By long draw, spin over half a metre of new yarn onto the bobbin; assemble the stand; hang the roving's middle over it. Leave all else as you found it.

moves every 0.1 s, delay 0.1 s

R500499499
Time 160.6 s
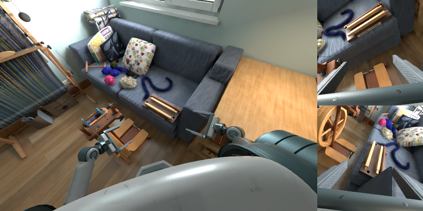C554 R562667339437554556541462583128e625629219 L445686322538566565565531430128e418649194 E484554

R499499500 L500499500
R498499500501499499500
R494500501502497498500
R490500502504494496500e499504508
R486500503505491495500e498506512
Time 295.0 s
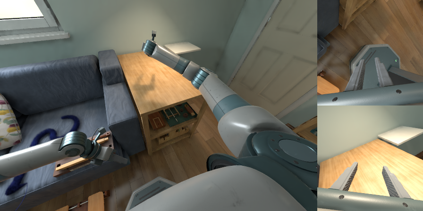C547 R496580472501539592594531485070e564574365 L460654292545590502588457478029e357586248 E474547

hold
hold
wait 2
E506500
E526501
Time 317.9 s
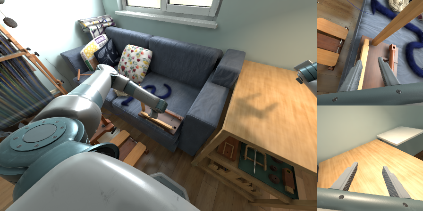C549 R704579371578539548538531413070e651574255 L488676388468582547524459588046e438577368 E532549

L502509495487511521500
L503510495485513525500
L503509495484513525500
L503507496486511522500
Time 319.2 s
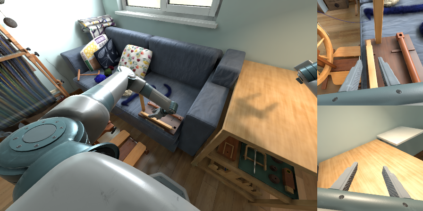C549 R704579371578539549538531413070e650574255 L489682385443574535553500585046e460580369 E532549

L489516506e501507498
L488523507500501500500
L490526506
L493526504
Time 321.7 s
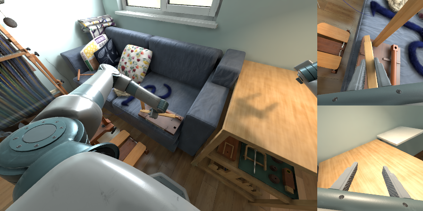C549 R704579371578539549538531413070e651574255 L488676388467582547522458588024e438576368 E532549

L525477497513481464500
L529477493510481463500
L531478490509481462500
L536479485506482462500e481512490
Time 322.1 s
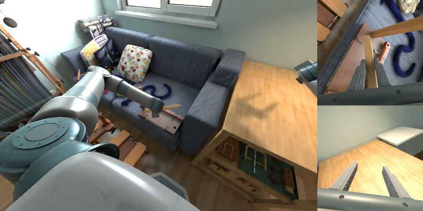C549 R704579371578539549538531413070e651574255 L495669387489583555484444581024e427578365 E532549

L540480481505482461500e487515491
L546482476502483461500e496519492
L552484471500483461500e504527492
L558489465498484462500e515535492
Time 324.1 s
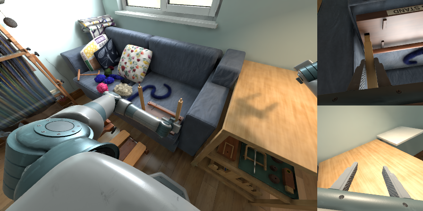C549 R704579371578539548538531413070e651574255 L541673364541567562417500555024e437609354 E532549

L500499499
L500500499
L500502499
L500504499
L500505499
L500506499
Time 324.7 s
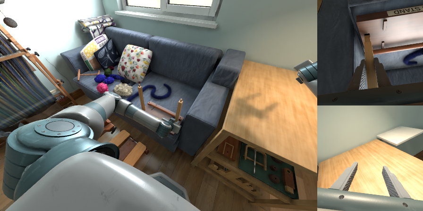C549 R704579371578539549538531413070e650574255 L541674364541567562417500555024e437609354 E532549

L500506499
L500507499
L499507499
L500507499
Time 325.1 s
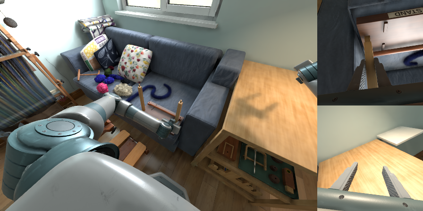C549 R704579371578539549538531413070e651574255 L541677364541567562417500555024e437610353 E532549

L500506499
L500506499
L500506499
L500507499
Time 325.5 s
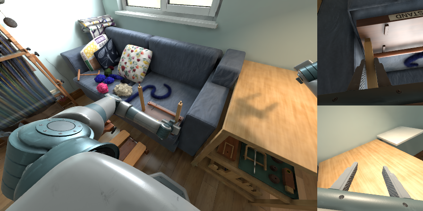C549 R704579371578539549538531413070e651574255 L541680363541567562417500555024e438612352 E532549

L500507499
L500507499
L500506499
L500506499e503501500
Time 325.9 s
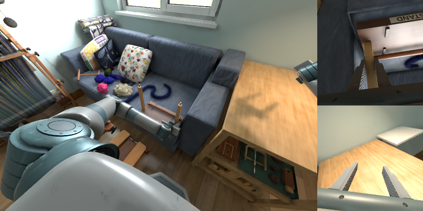C549 R704579371578539549538531413070e651574255 L541682363541567562416499555024e438613352 E532549

L499505499
hold
hold
hold
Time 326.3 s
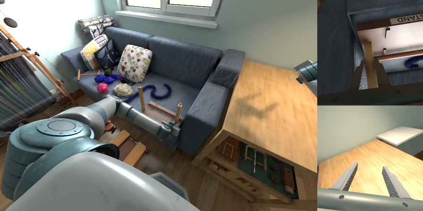C549 R704579371578539549538531413070e651574256 L541683364541567563416500555024e438613352 E532549

L500499500500500500500
hold
hold
hold
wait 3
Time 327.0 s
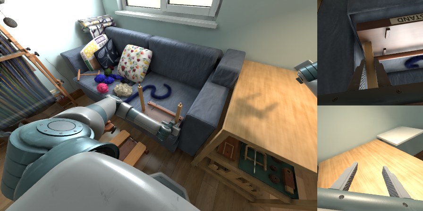C549 R704579371578539549538531413070e651574256 L541683364541567562416499555024e438613352 E532549

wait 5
L500499499500500500511
hold
hold
hold
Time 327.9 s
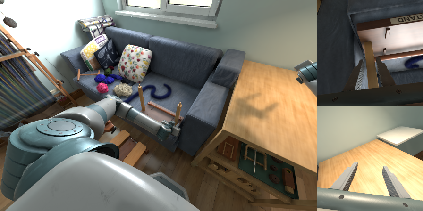C549 R704579371578539549538531413070e650574255 L541683363541567562416499555035e438613352 E532549

hold
L497499497
L495498493
L490493487
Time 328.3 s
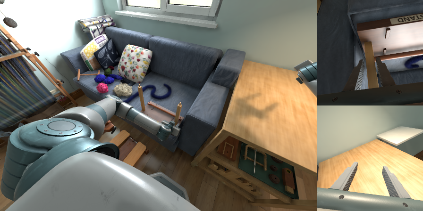C549 R704579371578539548538531413070e650574255 L541682363541567562416499555035e438613352 E532549

L486487481
L479481478500502504500
L473478480501505509511e488486507
L465477489501509517500e488474515
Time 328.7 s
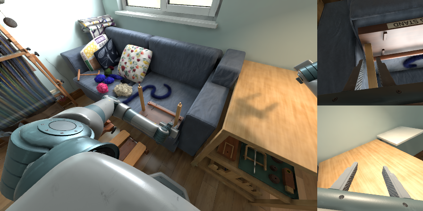C549 R704579371578539549538531413070e651574255 L536679358540568562417498556035e435613351 E532549

L458479499501512524500e488463520
L452481510501516532500e489455524
L448483518501519537500e490450524
L445484523501520540500e492448524
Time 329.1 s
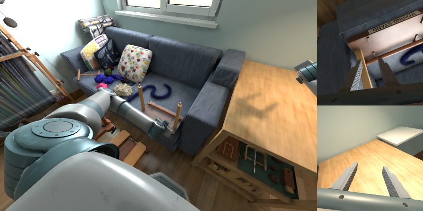C549 R704579371578539549538531413070e651574256 L523672357529576558429477566046e431603356 E532549

L445485525500521541500
L448487529498522541500
L453491533495523540500
L460497538491524538500
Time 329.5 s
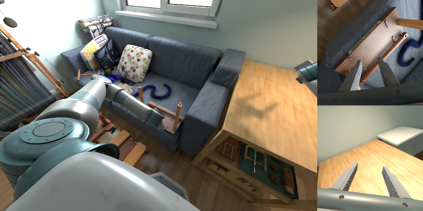C549 R704579371578539548538531413070e651574255 L504668367504585553468451581046e428584364 E532549

L467503542487525537500
L471506546484525536500e516464514
L474508547483525535500
L475508549482525535500
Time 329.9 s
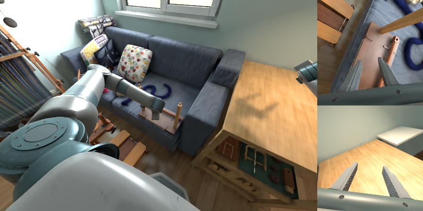C549 R704579371578539548538531413070e651574255 L495669379485589543506458590046e429575367 E532549

L476508549482525534500
L482508548484523531500
L489509545486520527500
L501511540490516521500
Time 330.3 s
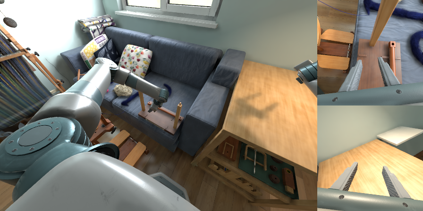C549 R704579371578539548538531413070e651574255 L488673395462587532541484590046e439569370 E532549

L513513535493511515500
L524516530496507509500
L533518527e551519496
L535518524e548518494
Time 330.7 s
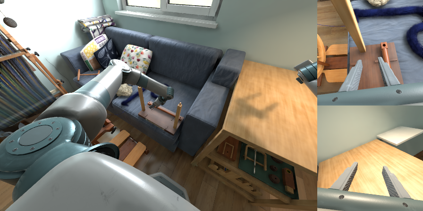C549 R704579371578539548538531413070e651574255 L492677406452582530553500585046e454572371 E532549

L533516521
L526512516
L519508511
L511504506
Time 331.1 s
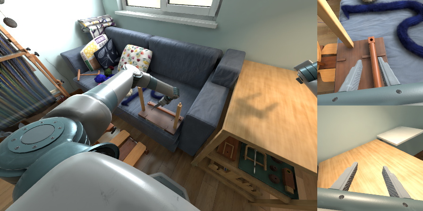C549 R704579371578539548538531413070e650574255 L502683413451582530554501584046e468577369 E532549

hold
hold
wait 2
L499504501
L497509502
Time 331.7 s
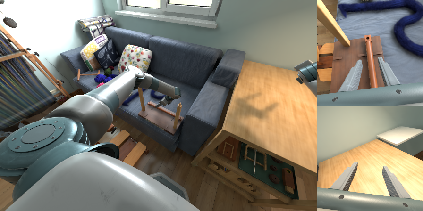C549 R704579371578539548538531413070e650574255 L504684414452582531554500584046e471579368 E532549

L496517502
L495522503
L496526502
L497525501
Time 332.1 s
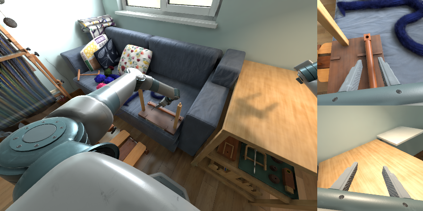C549 R704579371578539548538531413070e650574255 L503688415452582531554500584046e472582367 E532549

L499520500
L499514499
hold
L499503499501500499468
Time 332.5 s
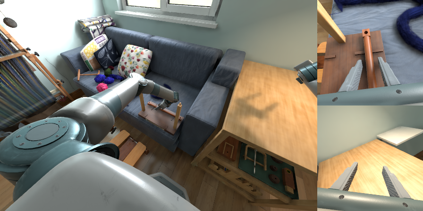C549 R704579371578539548538531413070e650574255 L503695415451582531554500584046e474588365 E532549

hold
hold
L499499500500500500500
hold
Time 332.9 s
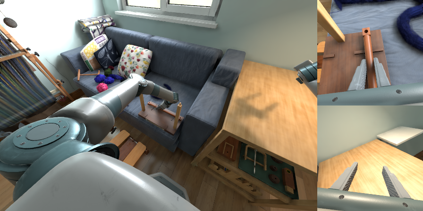C549 R704579371578539549538531413070e650574255 L503696415452582531554499584021e474588365 E532549

L499496500
L500492499500500500490
L500485499
L500478499e497485506
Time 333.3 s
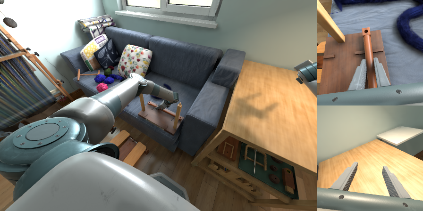C549 R704579371578539548538531413070e650574255 L503695415452582531554500584021e474588365 E532549

L499467499e493477509
L499455499e489470511
L498443498e484463512
L497434497e481459512
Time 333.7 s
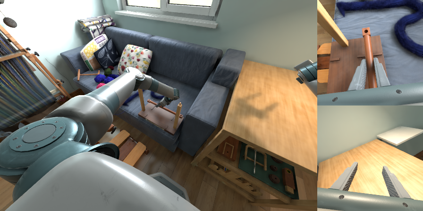C549 R704579371578539549538531413070e650574255 L502683415452582532554499584021e469578369 E532549

L497427497e480455511
L497422496e479454509
L497419496499501501500e480453507
L497418496e482454505
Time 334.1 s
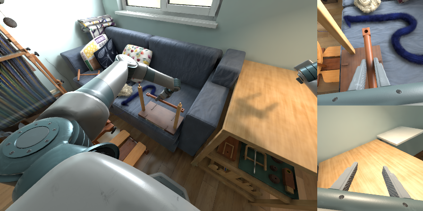C549 R704579371578539548538531413070e650574255 L502659414452582532554499584021e461562372 E532549

L497419495e483454503
L495420494500500500500e484454501
L492422489e480456499
L488425483
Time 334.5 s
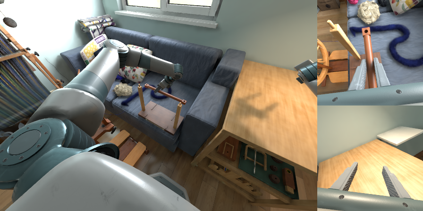C549 R704579371578539548538531413070e650574255 L501637413453582532555499583021e456551373 E532549

L482435473
L477447465
L475465463e476477495
L477480466e482479495
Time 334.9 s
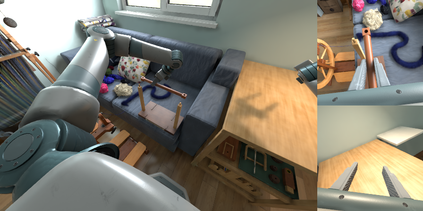C549 R704579371578539549538531413070e651574255 L496617405453582533556499583021e447539372 E532549

L483495474e489484496
L489505482
L494511490
L497512495
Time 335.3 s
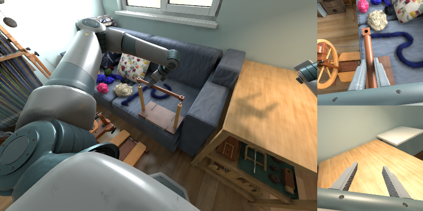C549 R704579371578539549538531413070e651573255 L490614397453582532555499583021e441533371 E532549

L499509498
L499506499
L500503499
hold
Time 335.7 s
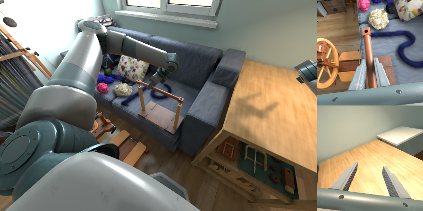C549 R704578371578539549538531413070e651573255 L490618397452582532555500584021e441534371 E532549

hold
hold
hold
hold
L500498499
hold
L500498498
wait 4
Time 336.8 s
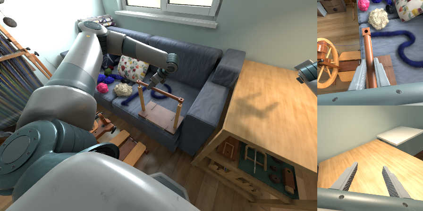C549 R704578371578539548538531413070e651573255 L490618396452582532555499583021e441535371 E532549

L500500500
L500502500
L500504500
L500505499
L500506499
L499507499
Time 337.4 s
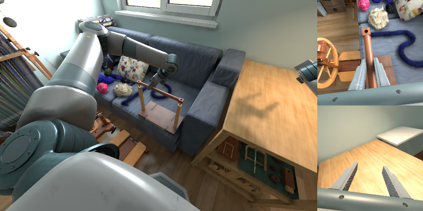C549 R704578371578539548538531413070e651573255 L490619397452582532555499583021e442536371 E532549

L499507499
L499507499
L500507499
L500506499
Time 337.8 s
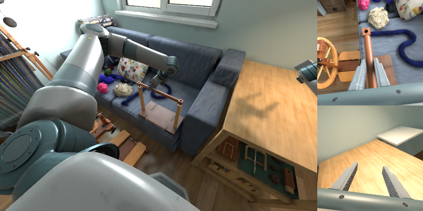C549 R704578371578539548538531413070e651573255 L490622397452582532555499583021e442537371 E532549

L500506499
L500506499
L500507499
L500507499
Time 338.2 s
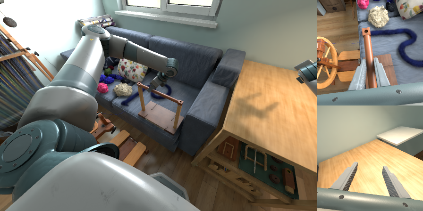C549 R704578371578539548538531413070e651573255 L490624397452582532555499583021e442538371 E532549

L499507499
hold
hold
L499499499
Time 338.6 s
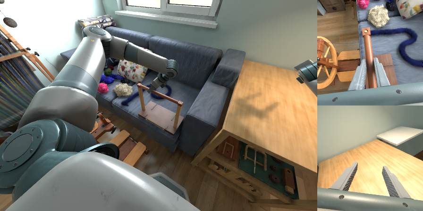C549 R704578371578539549538531413070e651573256 L490625397452582532555499583021e443539372 E532549

hold
hold
hold
L500499499
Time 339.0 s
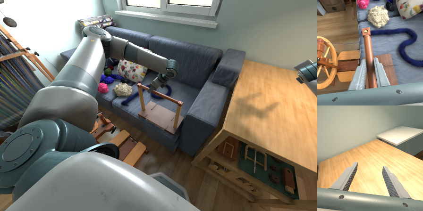C549 R704578371578539548538531413070e651573255 L490625397452582532555499583021e443539372 E532549

hold
L500499499500500500524
hold
hold
hold
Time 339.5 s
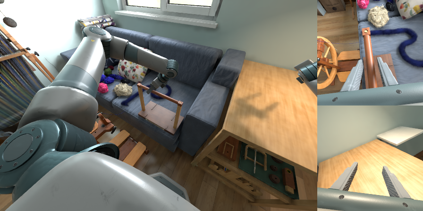C549 R704578371578539549538531413070e651573255 L490625397452582532555499583045e443539372 E532549

L500498499
L500494498
L502487497
L504478496
L504471493500501500500
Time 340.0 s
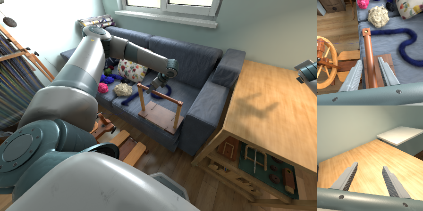C549 R704578371578539548538531413070e651573255 L490624396452582532555499583045e443538371 E532549

L500467490500502500500
L490467484500505500500
L475473479500509500500
L460480476501513501500
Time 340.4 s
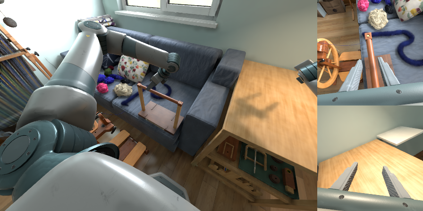C549 R704579371578539548538531413070e650573255 L490615394453582533557499582045e441534371 E532549

L446488479501517501500e436496482
L439495489502520501520e426503476
L438501506501522501500e418510469
L440507524501524501500e415518462
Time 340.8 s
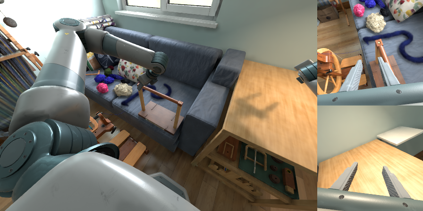C549 R704578371578539549538531413070e651573255 L476610388459581542570498571045e422532366 E532549

L444512542501525501500e420525458
L446517552502525501500
L448522557503525502500
L448527558503525502500
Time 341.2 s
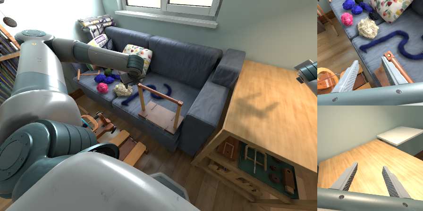C549 R704578371578539549538531413070e651573255 L458613398471580552586498550065e395539353 E532549

L450532557503525502500
L451536556503524501500
L453540554503524501500
L454544552503523500500
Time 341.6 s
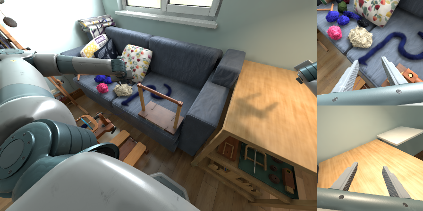C549 R704579371578539549538531413070e651574255 L442623417485579560597499525065e379548339 E532549

L456547550503522500500
L458547547503521500500
L463544542503519501500e506508506
L469538535502516501500e510507511
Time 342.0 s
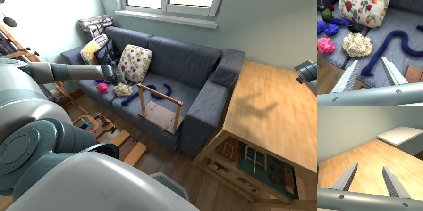C549 R704579371578539549538531413070e651574255 L426640435502577563600499498065e374553333 E532549

L478528526502511500500e511507511
L486517518501507500500
L493508509
hold
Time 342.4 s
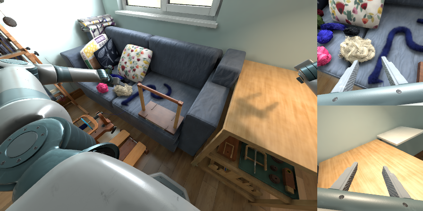C549 R704578371578539548538531413070e651573255 L419649443509577564599500486065e376554335 E532549

hold
hold
hold
B492503494
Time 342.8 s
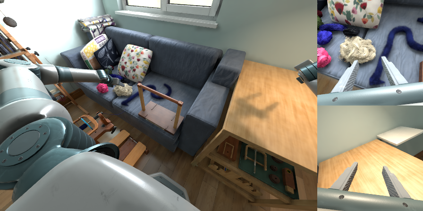C549 R704578371578539548538531413070e651573255 L418650444510576564599500485065e377554336 E532549

B479509483
B465515472
B461518469
B466515474
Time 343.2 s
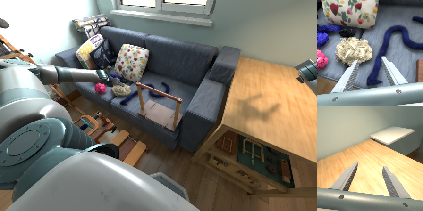C549 R704578370578539548538531413070e652573258 L418650443509577564599500485065e376554335 E532549

B481509485
hold
hold
hold
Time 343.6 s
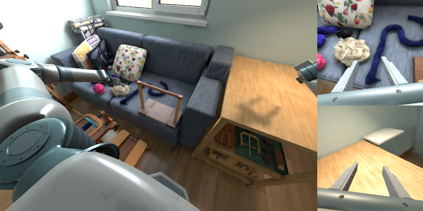C549 R705578372578539549538531413070e651574256 L419650445510577564599500485065e378554337 E532549

hold
hold
hold
hold
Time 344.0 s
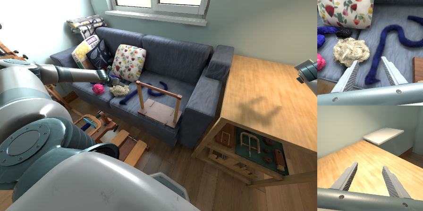C549 R704578371578539549538531413070e651573256 L418650444510576564599500485065e377554337 E532549

hold
hold
hold
hold
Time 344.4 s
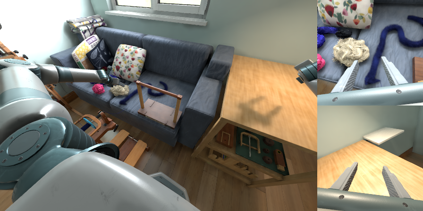C549 R704578371578539548538531413070e651573255 L418650444510577564599500485065e377554336 E532549

hold
L500505499500499500500
L500513499
L499528499500497500500
L497542500499495500500
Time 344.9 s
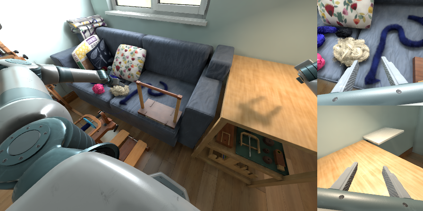C549 R704578371578539548538531413070e651573255 L419651444509577564599500485065e377555337 E532549

L497555500499494500500
L496564501499493500500
L497568500499493500500
L496569500499492500500
